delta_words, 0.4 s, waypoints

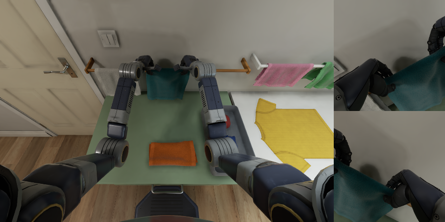R 85 486 608, -21 90 39, -1 -40 92, 18, tips 15 29 125, 21 62 127, 4 62 127, -13 62 123, -29 58 110. L -84 486 607, 21 90 39, -1 40 -92, 20, tips 15 -29 125, 21 -64 126, 4 -63 127, -13 -63 123, -28 -60 109. Base. Head 0 55. Camera 1558, 0 82 57, 100 0 0

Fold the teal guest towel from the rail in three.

R up 2 near 2 tipaway 0 close 15t501514497i499491497m500494497r501496498l501497500 L up 3 near 2 tipaway 0 close 15t501486496i499509498m500506498r500505498l500501500 B500500500
